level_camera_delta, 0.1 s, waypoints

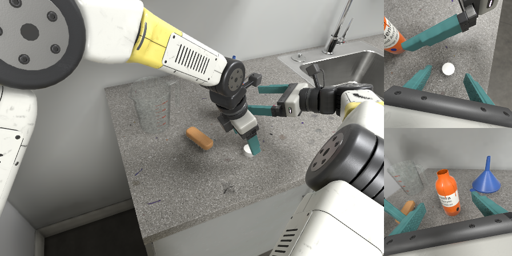R 200 470 617, -75 40 53, 58 0 82, 110. L 163 510 484, 38 91 18, 42 1 -91, 78. Camera 1485, 1 70 72, 100 -2 0

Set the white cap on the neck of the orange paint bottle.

R497503503500500500492 L502503501500500500492
